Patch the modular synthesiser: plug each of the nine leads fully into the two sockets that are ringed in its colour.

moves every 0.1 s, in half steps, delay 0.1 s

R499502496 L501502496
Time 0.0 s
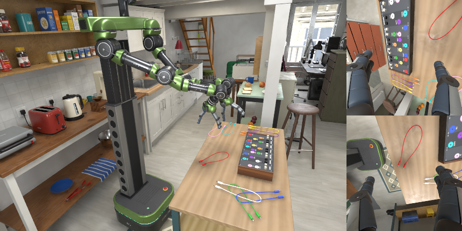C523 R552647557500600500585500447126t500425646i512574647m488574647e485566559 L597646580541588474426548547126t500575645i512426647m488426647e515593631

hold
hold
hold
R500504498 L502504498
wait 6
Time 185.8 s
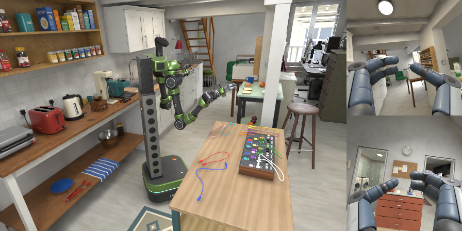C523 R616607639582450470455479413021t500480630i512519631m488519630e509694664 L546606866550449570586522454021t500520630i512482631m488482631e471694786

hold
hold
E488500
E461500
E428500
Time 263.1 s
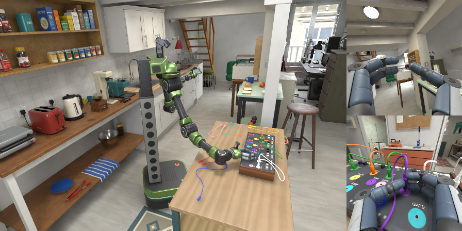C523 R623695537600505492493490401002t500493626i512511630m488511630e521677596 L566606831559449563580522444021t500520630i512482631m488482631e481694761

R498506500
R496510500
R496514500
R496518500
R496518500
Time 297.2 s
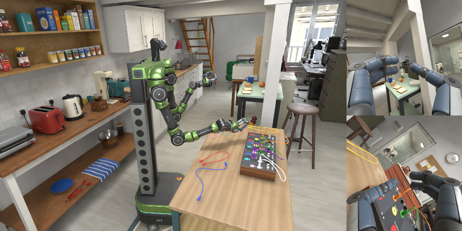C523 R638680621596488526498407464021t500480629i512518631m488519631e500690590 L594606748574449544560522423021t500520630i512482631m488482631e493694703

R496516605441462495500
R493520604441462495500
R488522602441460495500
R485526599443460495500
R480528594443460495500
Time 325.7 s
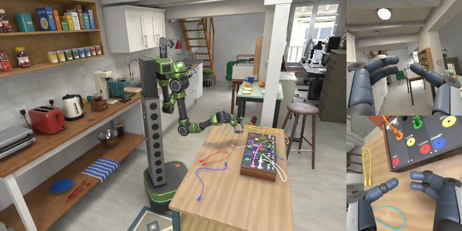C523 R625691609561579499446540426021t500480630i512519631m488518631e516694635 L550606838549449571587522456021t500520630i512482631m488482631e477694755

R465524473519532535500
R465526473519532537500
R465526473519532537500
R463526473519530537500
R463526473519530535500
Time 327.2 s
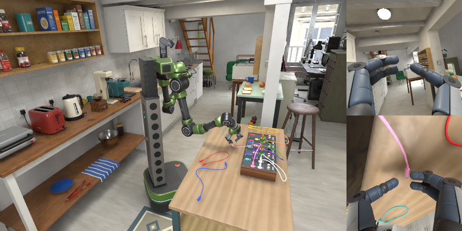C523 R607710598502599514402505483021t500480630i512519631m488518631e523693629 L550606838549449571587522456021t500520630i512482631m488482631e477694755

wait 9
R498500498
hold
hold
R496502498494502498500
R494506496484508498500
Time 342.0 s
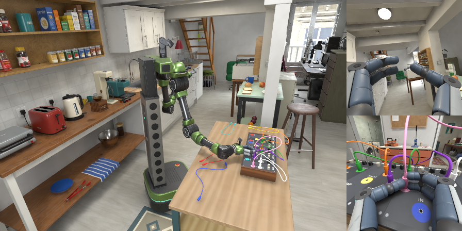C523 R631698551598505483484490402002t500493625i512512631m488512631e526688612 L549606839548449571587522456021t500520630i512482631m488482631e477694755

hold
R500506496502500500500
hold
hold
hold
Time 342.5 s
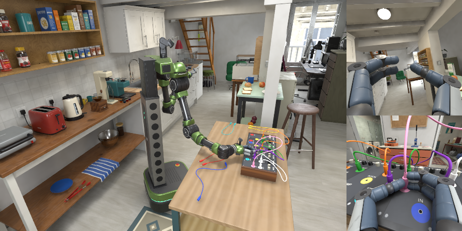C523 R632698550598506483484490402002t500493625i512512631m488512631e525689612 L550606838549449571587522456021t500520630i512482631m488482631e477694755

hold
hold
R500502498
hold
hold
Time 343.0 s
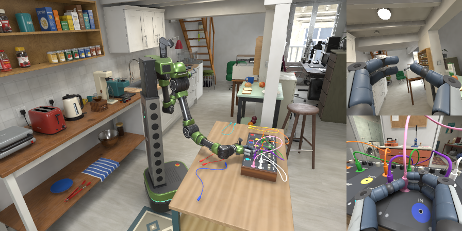C523 R632698550598506483484490402002t500493625i512512631m488512631e525689612 L550606838549449571587522456021t500520630i512482631m488482631e477694755

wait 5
Ri500482488
Rt500513491i500486491m500485491
Rt500501499i500495496m500495496
Rt500492503i500503499m500503499
Rt500490504i500504499m500505499
Rt500490504i500505500
Rt500494502
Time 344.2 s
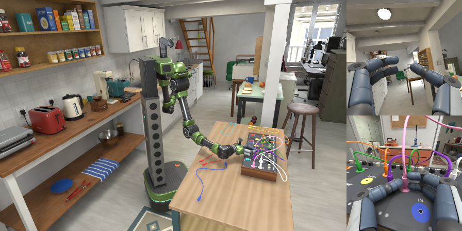C523 R632698550598506483484490402013t500485629i512515630m488515630e525689612 L550606838549449571587522456021t500520630i512482631m488482631e477694755

Rt500499500i500501500
R494500498t500501500m500501501
R474500501m500500501
R448498505
R430480510502500504500m500499500
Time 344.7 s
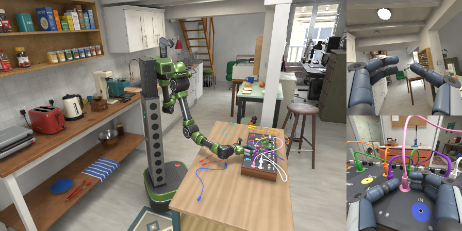C523 R630698551598506483484490402017t500482630i512517630m488517631e524690614 L550606838549449571587522456021t500520630i512482631m488482631e477694755

R428456518504502510500
R453438543509504522500
R488434572513506532500
R521446601517508538500
R541464619517508542500
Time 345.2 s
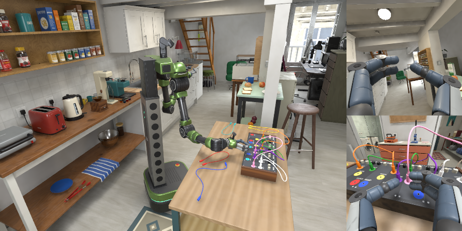C523 R621689559596519482483493402017t500482630i512517630m488516631e518693623 L550606838549449571587522456021t500520630i512482631m488482631e477694755

R549480627519508545500
R551486631519508545500
R551492631519508545500
R553494631519508545500
R553496631519508544500
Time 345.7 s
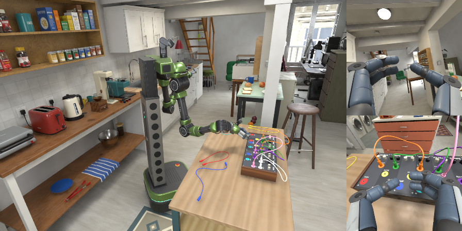C523 R631685585584550480478499403017t500482630i512517630m488516631e521693629 L550606838549449571587522456021t500520630i512482631m488482631e477694755

R553496631521510545500
R553496631521510545500
R555498631521510545500
R555498631519508544500
R555498631519508544500
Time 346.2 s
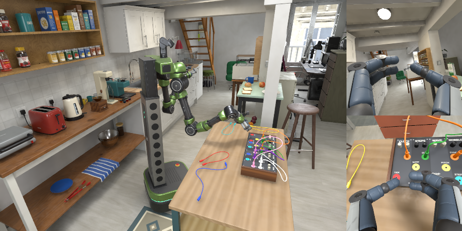C523 R642685612563576484471504405017t500482630i512517630m488516631e535690630 L550606838549449571587522456021t500520630i512482631m488482631e477694755

R553496629519508544500
R555498629521508545500
R555502629521508545500
R555510629519508544500
R553524627519508545500
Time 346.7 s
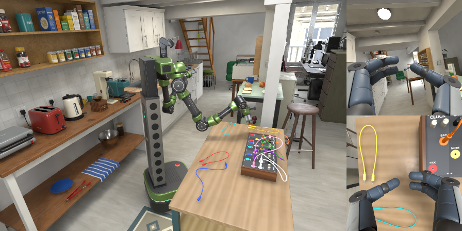C523 R653686639535593492463506407017t500482630i512517630m488516631e556681635 L550606838549449571587522456021t500520630i512482631m488482631e477694755

R551540621519508545500
R545562609519508545500
R540582595519508543500
R532594575519508539500
R525596557517508534500
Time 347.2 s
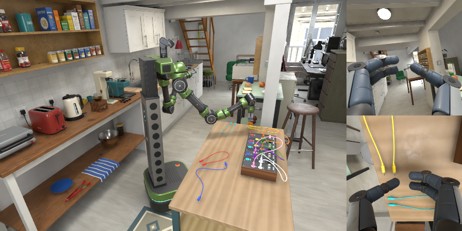C523 R662696663504600503456505410017t500482630i512517630m488516631e571670642 L550606838549449571587522456021t500520630i512482631m488482631e477694755

R515588532511506524500
R506574516508504514500
R500550506
R498526500
R498510498
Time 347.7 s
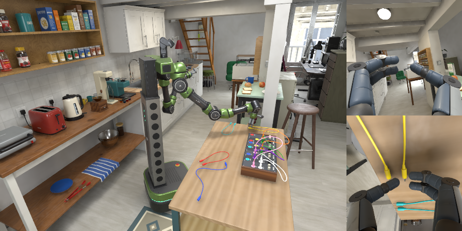C523 R664712669490599510453504412017t500482630i512517630m488516631e575666643 L550606838549449571587522456021t500520630i512482631m488482631e477694755

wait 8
R498498498
hold
hold
R498502498t500498500i500502500m500502500
R500506498500502500500
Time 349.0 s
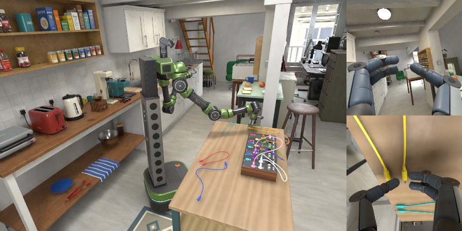C523 R664712669490599510453504412017t500482630i512517630m488516631e575666643 L550606838549449571587522456021t500520630i512482631m488482631e477694755

R500510500
R500512500500504500500
R498514500
R498514498500504500500
R498514498
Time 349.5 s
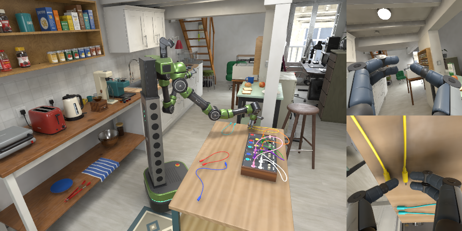C523 R665714670490599510451504413021t500481630i512519631m488518631e574666643 L550606838549449571587522456021t500520630i512482631m488482631e477694755

R498514498
R496514498
R498514498
R498514498
R498514498
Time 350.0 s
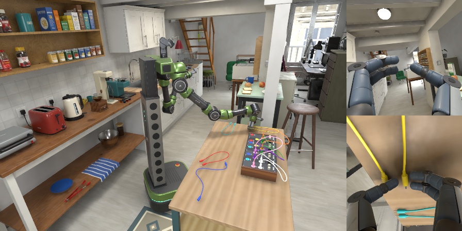C523 R665717670490599510450504413021t500481630i512519631m488518631e574666643 L550606838549449571587522456021t500520630i512482631m488482631e477694755

R498514498
R498516498
R498500498i500500501
hold
Ri500500502
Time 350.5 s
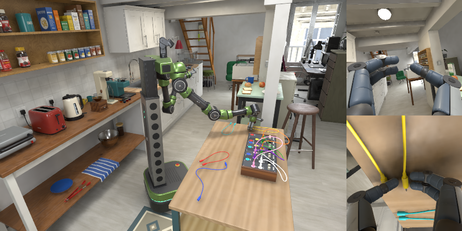C523 R665718670491599510450504413020t500481629i512518629m488518631e574666643 L549606838549449571587522456021t500520630i512482631m488482631e477694755

hold
hold
R496500498i500501502
hold
R496504496
R496506496
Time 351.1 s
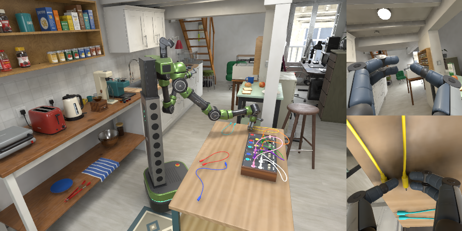C523 R665718670490599510450504413020t500480630i512518631m488518631e574666643 L550606838549449571587522456021t500520630i512482631m488482631e477694755

hold
Ri500502502
Ri500503502
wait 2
Rt500505500i500496501m500495500
hold
Rt500505500i500496501m500495500
Rt500505500i500496501m500495500
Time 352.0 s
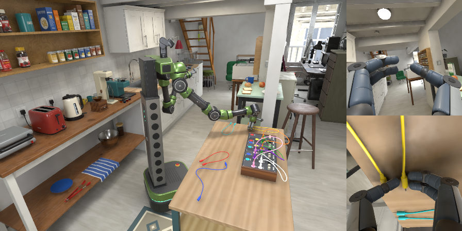C523 R665718669490599510450504413012t500485629i512514630m488514631e574666643 L550606838549449571587522456021t500520630i512482631m488482631e477694755

Rt500505500i500496501m500495500
Rt500503500i500496500m500494499
Rt500506496i500496498m500495497
Rt500514489i500490493m500489492
Rt500521482i500484490m500483488
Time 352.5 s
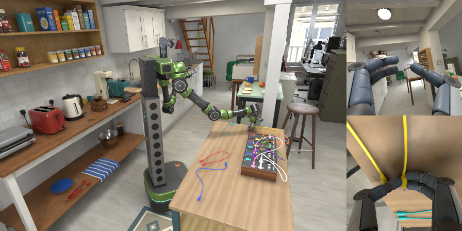C523 R665718669490599510450504413005t500488629i512511630m488510631e574666643 L550606838549449571587522456021t500520630i512482631m488482631e477694755

Rt500521483i500483490m500483488
R498500500m500482488
R498494500t500518486
R498484498
R498474498t500516489i500484491m500484490
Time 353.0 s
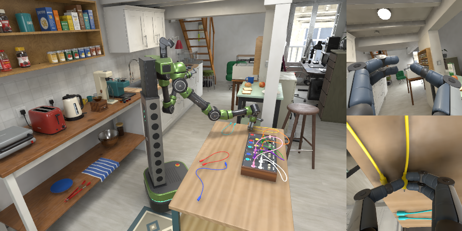C523 R665718670490599510450504413002t500492625i512511630m488510630e574666643 L550606838549449571587522456021t500520630i512482631m488482631e477694755

R498464498t500513492i500487493m500486492
R498460498i500488493m500487492
R498458498
R498462498
R498468498
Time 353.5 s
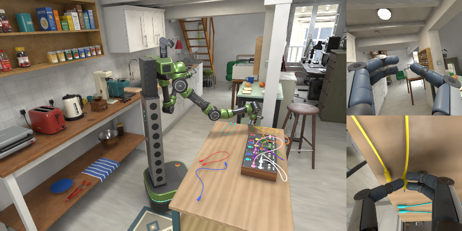C523 R665711670490599510450504413002t500491626i512511630m488510631e575666643 L550606838549449571587522456021t500520630i512482631m488482631e477694755

hold
hold
hold
hold
R486480498500498496500
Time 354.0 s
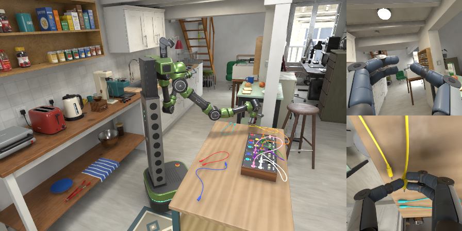C523 R665708670490599510450504413002t500491626i512511630m488510631e575666643 L550606838549449571587522456021t500520630i512482631m488482631e477694755

R472460499496492490500
R458442501493484480500
R452436503489476472500
R450434503487472466500t500515490i500486492m500485491
R452434503487470464500t500517488i500484490m500483489
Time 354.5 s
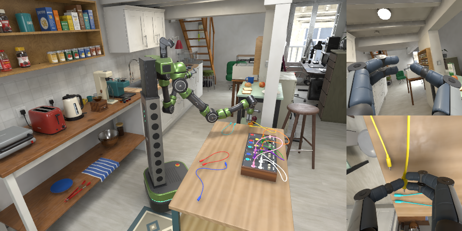C523 R658697670504600505461506408002t500491626i512511630m488510631e567673644 L550606838549449571587522456021t500520630i512482631m488482631e477694755

R452436503487468464500t500518486i500483489m500482488
R452436501487468464500
R452436499485468464500t500518486
R450436497485468462500
R450436495485468462500
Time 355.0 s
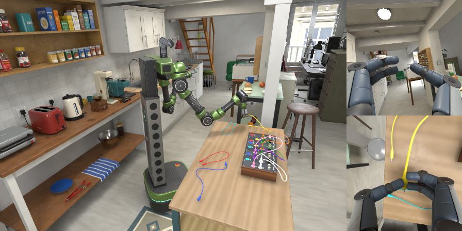C523 R649684671530595498484503401002t500492626i512511630m488510631e558680645 L550606838549449571587522456021t500520630i512482631m488482631e477694755

R450438493487468462500
R450436489487468462500
R448436483487470462500
R445432473491470462500
R441430462493470460500
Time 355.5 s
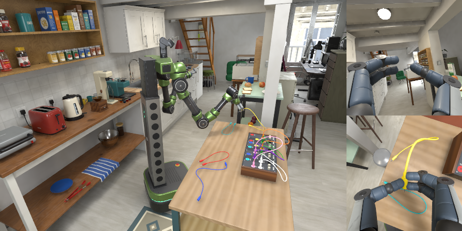C523 R639671668555583499506496400002t500492626i512511630m488510631e549685644 L550606838549449571587522456021t500520630i512482631m488482631e477694755

R439430448499472460500
R440432438501474460500
R442436428503476462500
R444442423505476462500
R448450415505476464500
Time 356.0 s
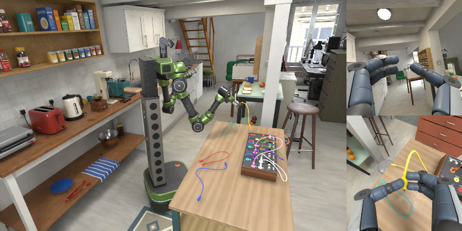C523 R628656657575565512522492403002t500492626i512511630m488510631e539689637 L550606838549449571587522456021t500520630i512482631m488482631e477694755

R452456407505478464500
R459464401505482466500
R463470397505488468500
R469478393503496476500
R473484391503504480500
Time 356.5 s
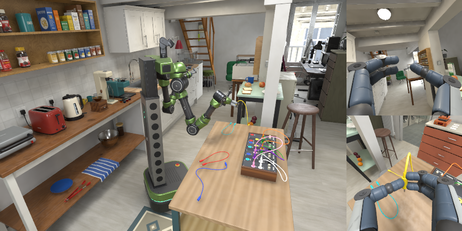C523 R620648638586546523531489406002t500492626i512511630m488510631e531691629 L550606838549449571587522456021t500520630i512482631m488482631e477694755

R479490391502512486500t500517487
R483496392502516488500t500514491i500486492m500485491
R487500390500520490500t500513492i500488493m500487492
R489506388500520490500
R493510388500520490500
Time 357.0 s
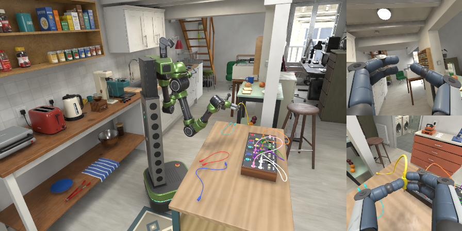C523 R617647616592538515521487403002t500491626i512511630m488510631e527691624 L550606838549449571587522456021t500520630i512482631m488482631e477694755

R499516390502520490500
R505520390502520492500
R513526392502520490500
R521532396500520490500
R531540403500520488500
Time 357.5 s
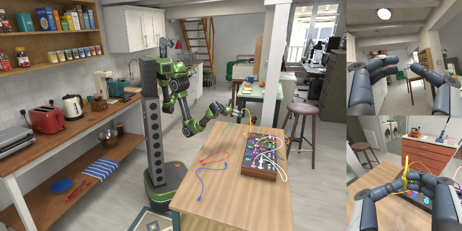C523 R619651594595531503507487401002t500491626i512511630m488510631e524691620 L550606838549449571587522456021t500520630i512482631m488482631e477694755

R540548411498520488500
R552554421498522488500t500515489i500486491m500485490
R562562434498522486500t500517488i500484490m500483489
R567566446498522486500t500519485i500482488m500482487
R569572456498522486500
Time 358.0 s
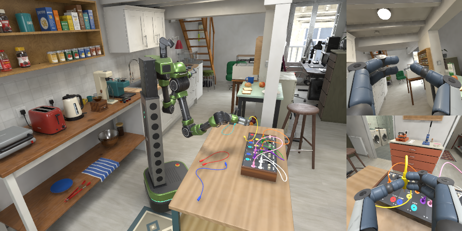C523 R629661579597522489492487401002t500492626i512511630m488510631e524691621 L550606838549449571587522456021t500520630i512482631m488482631e477694755

R567578462496522486500
R559586468496520486500m500481488
R545594473496520486500
R524600485498516488500
R508602492
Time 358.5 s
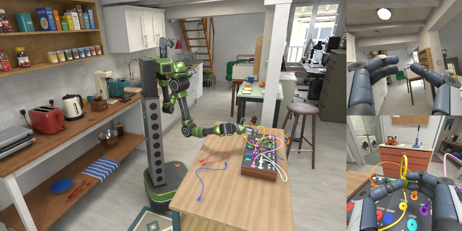C523 R641678572596513475477486404002t500492626i512511630m488510631e522692625 L550606838549449571587522456021t500520630i512482631m488482631e477694755

R500592498500506496500t500517487i500483489m500482488
R498576498t500514490i500486491m500485490
R500550498t500513492i500487493m500486492
hold
Ri500487492
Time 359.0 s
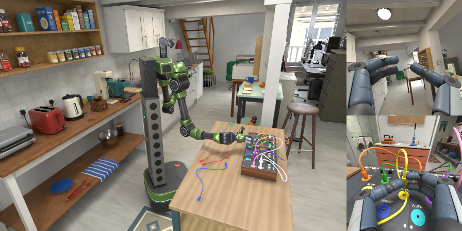C523 R641692572596511473474486404002t500492626i512511631m488510631e520693628 L550606838549449571587522456021t500520630i512482631m488482631e477694755

hold
hold
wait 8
R500476498
R500448498
R496416504500498500500
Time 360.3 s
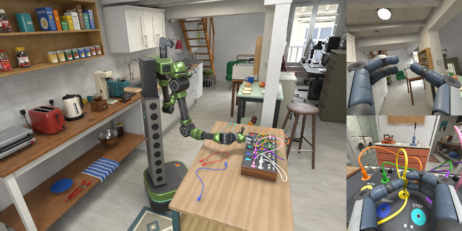C523 R641689572596511473474487404002t500492626i512511631m488510631e520693628 L550606838549449571587522456021t500520630i512482631m488482631e477694755

R492402512500496500500
R487394526500490500500
R485396536500482502500
R481398546500476502500
R479402549500472504500
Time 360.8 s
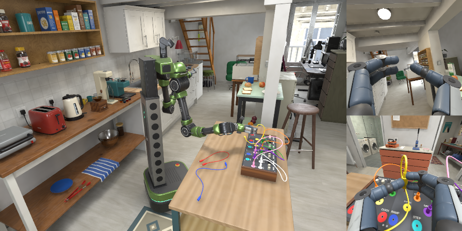C523 R639668578597512481482486403002t500492626i512511631m488510631e523692625 L550606838549449571587522456021t500520630i512482631m488482631e477694755

R477406553500470504500
R475406557500468506500t500514490i500486491m500485490
R474408559500468504500t500516488i500484490m500483489
R474410561500468504500m500484489
R476412563500470504500
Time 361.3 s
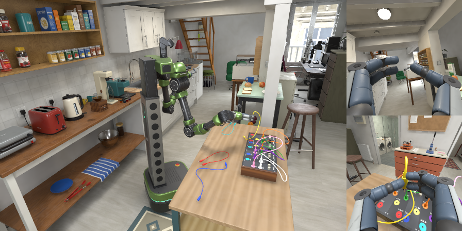C523 R634649591599515501504486401002t500492626i512511631m488510631e529690619 L550606838549449571587522456021t500520630i512482631m488482631e477694755

R476412565500470506500i500485490
R478414567500470506500t500513491i500487492m500486491
R478416569500470504500
R480418574502472502500
R480420576502474502500
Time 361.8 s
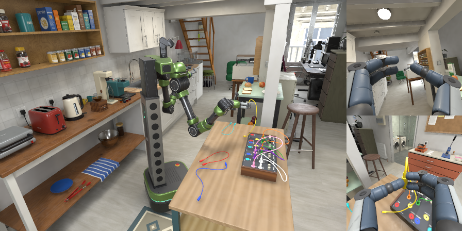C523 R630632605596519521524486404002t500492626i512511631m488510631e538685612 L550606838549449571587522456021t500520630i512482631m488482631e477694755

R480422578500476502500
R482424580500478500500
R484426582500480500500
R484428584500480498500
R484430586500480500500
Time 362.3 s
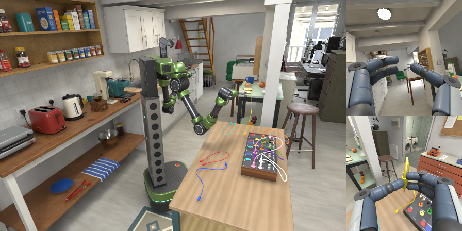C523 R627616623591519535538486409002t500492626i512511631m488510631e549679609 L550606838549449571587522456021t500520630i512482631m488482631e477694755

R484430586502480500500
R486434582502482500500
R486440574502484498500
R488448562500486498500
R491458550500488498500
